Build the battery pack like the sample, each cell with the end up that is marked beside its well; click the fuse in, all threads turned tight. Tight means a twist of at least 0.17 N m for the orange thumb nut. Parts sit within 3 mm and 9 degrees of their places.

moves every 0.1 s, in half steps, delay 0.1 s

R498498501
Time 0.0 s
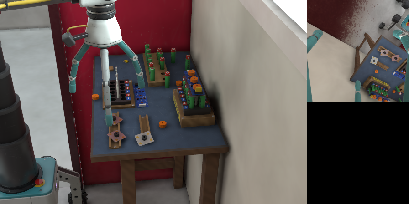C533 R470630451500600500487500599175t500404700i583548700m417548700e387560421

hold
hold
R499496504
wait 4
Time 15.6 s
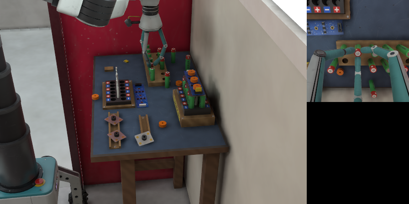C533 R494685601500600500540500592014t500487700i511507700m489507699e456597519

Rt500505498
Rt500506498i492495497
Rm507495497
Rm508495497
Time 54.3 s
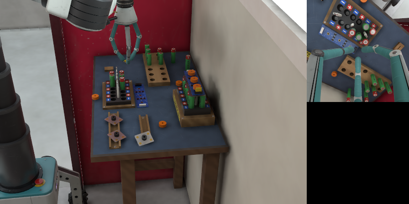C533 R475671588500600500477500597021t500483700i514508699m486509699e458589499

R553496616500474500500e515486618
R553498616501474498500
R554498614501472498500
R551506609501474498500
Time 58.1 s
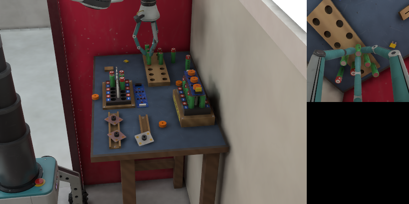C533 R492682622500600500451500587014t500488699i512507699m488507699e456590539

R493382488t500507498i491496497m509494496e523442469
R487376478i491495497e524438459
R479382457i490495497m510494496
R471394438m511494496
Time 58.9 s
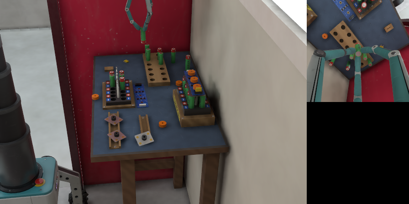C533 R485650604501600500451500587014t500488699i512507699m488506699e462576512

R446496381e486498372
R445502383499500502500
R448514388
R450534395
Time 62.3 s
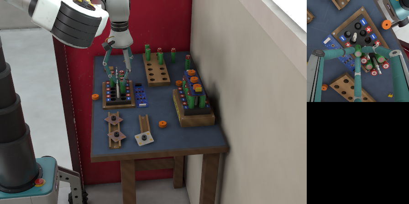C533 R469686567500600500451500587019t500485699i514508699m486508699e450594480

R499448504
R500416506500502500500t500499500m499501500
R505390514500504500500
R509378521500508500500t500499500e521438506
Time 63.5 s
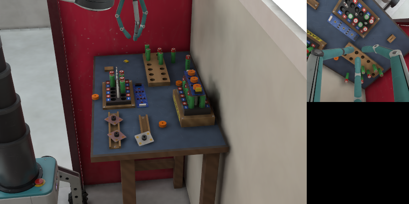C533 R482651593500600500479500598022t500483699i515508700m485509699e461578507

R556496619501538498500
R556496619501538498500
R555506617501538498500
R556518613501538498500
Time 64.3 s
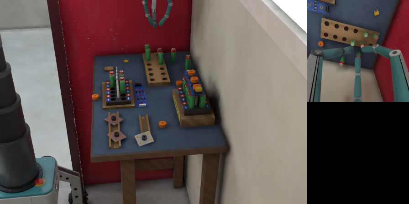C533 R501659630499600500520501598022t500483699i515508700m485509699e453581554

R509606519
R502582507
R499550502
R498524499
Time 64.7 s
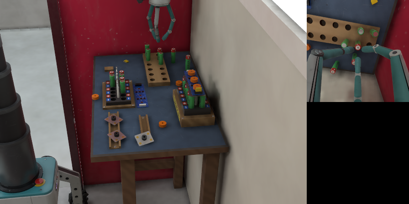C533 R503676634500600500524500597022t500483699i515508700m485509699e447588562

hold
R496500499500500500500
hold
R496498499
hold
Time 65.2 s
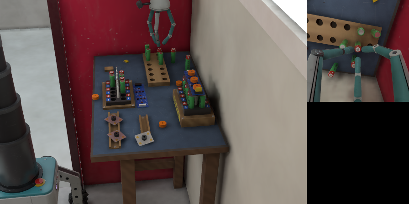C533 R503679634500600500524500597022t500483699i515508700m485509699e446589563

hold
R496506499t500497501i502502500m498501501
R496516499
R496530499t500498500m498501500
R496538499
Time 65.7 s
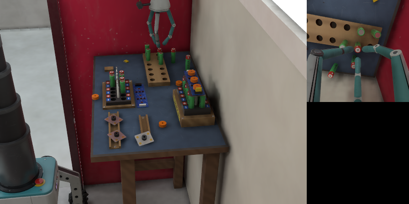C533 R503681634500600500524500597026t500480700i517510700m484509700e444590565

R498530499
hold
hold
hold
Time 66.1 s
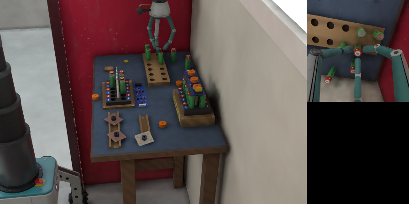C533 R503685634500600500524500597027t500480699i517510700m483510699e441591568

hold
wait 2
R495496496
R493496494
hold
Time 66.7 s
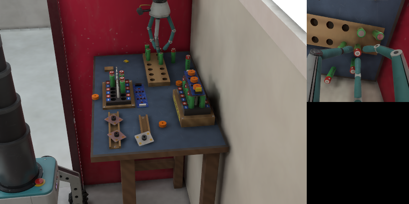C533 R503685634500600500524500597027t500480699i517510700m483510699e442591567

hold
hold
hold
Rt500505500i495497500m504498500
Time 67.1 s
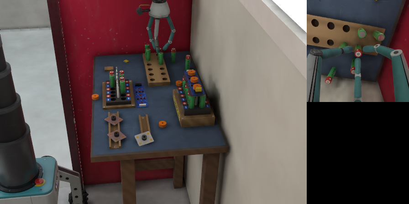C533 R503685634500600500524500597027t500480699i517510700m483510699e443592566

hold
Rt500505500i495497500m504498500
Rt500505500i495497500m504498500
Rt500505500i499499500m501500500
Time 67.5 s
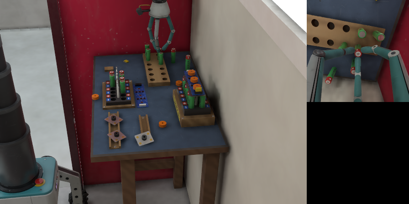C533 R503685633500600500524500597016t500487700i512507700m487508700e443592566

Rt500501499i497498498m502499499
Rt500505498i491495496m508495497
Rt500507497i487493495m512492495
Rt500508497i489494496m511494496
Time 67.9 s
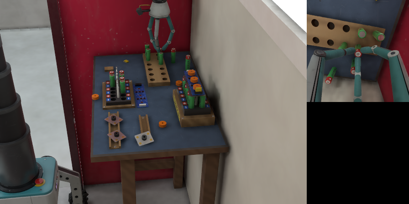C533 R503685633500600500524500597014t500488699i511507699m487507699e443592566

hold
Rm511495496
hold
hold
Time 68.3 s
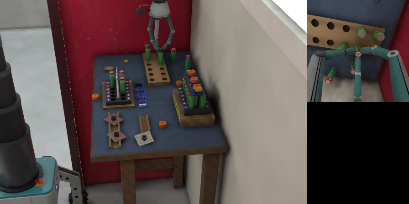C533 R503685633500600500524500597014t500488699i511507699m487507699e443592566

R496482499e510488488
R497462497e523480477
R497428495e536466460
R494400492e540458451
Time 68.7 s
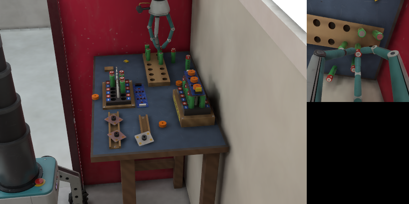C533 R503680633500600500524500597014t500488699i511507699m487507699e447589562

R485382486502498501500e549450437
R478376473499496502500
R465386453499492502500
R452404433499490502500
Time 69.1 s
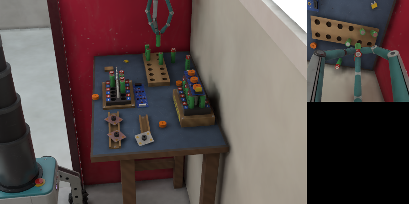C533 R500660630500600500522500598014t500488699i511507699m487507699e455580549

R437438414500486500500
R428466399500484500500e531496365
R422488393499482502500
R422496393499482502500
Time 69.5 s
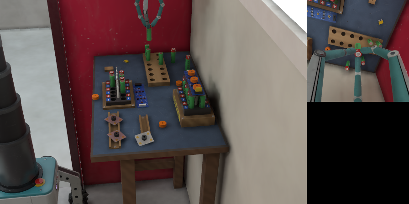C533 R489652613501600501513499599013t500488699i511507699m487507699e461579525

R420498393499482504500
R419500395499482504500
R421500395499482502500
R421500395498482501500
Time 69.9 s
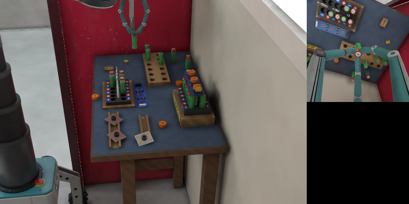C533 R476652595501600501502499600013t500488699i511507699m487507699e461581503

R423506396498484501500e478502390
R424520400498484501500e473506395
R434550415499486502500
R450580434499488502500
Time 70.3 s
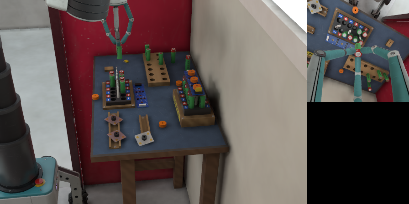C533 R463656577501600501493499600013t500488699i511507699m487507699e456582486

R468604460
R481610478498496501500
R489594493
R494566498
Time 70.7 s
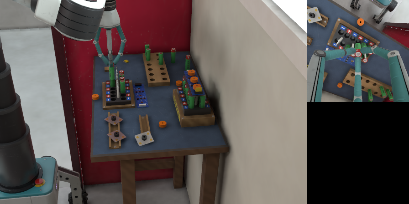C533 R459674571500600500489500599013t500488699i511507699m487507699e452592481

R495536503
hold
Rt500506498i489495496m512495496
hold
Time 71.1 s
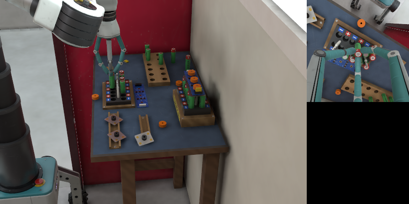C533 R459679571500600500489500599014t500488699i511507699m487507699e451594481

hold
hold
R499498502
R501498504
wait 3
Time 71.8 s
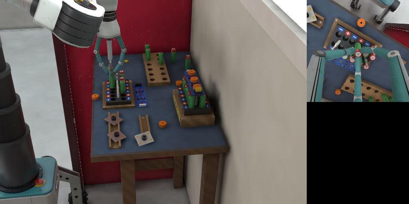C533 R459679572500600500489500599014t500488699i511507699m488508699e451594482

hold
R499500504
R499502504
R499504504
R497506503
R497516503
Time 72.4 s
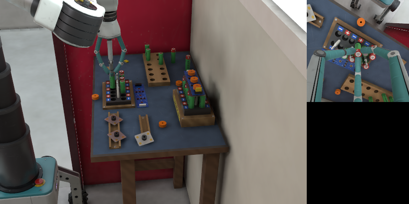C533 R459679572500600500489500599014t500488699i511507699m488508699e451595482

R498526501
R498532501
R498528499
hold
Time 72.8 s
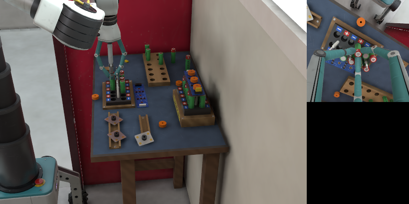C533 R459684572500600500489500599014t500488699i511507699m488508699e450597483

R498506501
hold
hold
Rt500505499i491497498m509496497
Rt500502500i497499499m503499499
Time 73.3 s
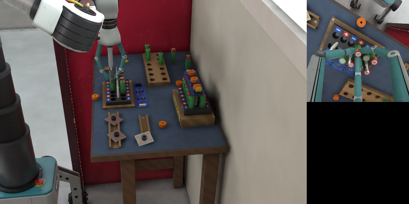C533 R459686572500600500489500599014t500488699i511507699m488508699e450598483

Rt500499500i501500500m499500500
Rt500499500i501500500m499501500
Rt500498500i501501500m499501500
Ri501501500m499501500
hold
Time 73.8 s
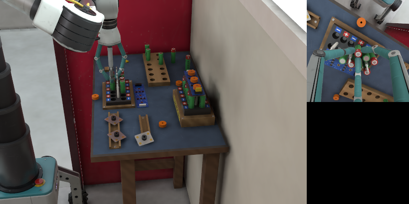C533 R459686572500600500489500599019t500486699i513508700m486509699e450598483

Rt500499500i501501500
R498496501t500498500
R498482501i501500500m500499500
R499462502e508476494
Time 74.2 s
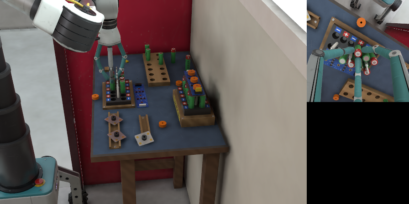C533 R459685572500600500489500599021t500484699i514509700m485509699e450598482

R506430510500502500500e515460498
R517408521500504500500
R539414548500510500500
R559438572500516500500t500499500
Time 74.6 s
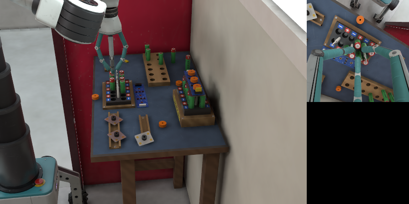C533 R462672575500600501492499600021t500483699i515508700m485508699e453591485

R576468592500520500500
R584484602500522500500
R585494604500522500500
R585496604501522498500
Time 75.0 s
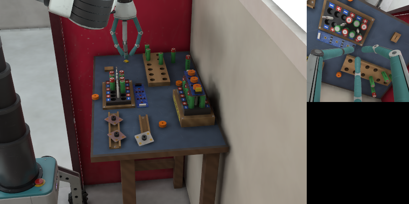C533 R476668591499600500504500600022t500483699i515508700m485508699e458589502

R588496603501524498500
R588496603501524498500e504488621
R586498603501524498500e497484630
R584502600501522498500
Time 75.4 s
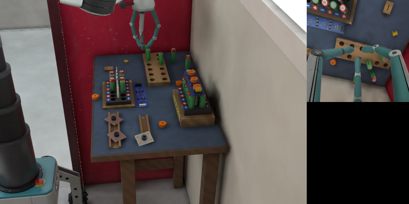C533 R492668609499600500518500598022t500483699i515508700m485508699e459588524

R575522589501520496500
R561544573501516496500
R537556546
R518550524
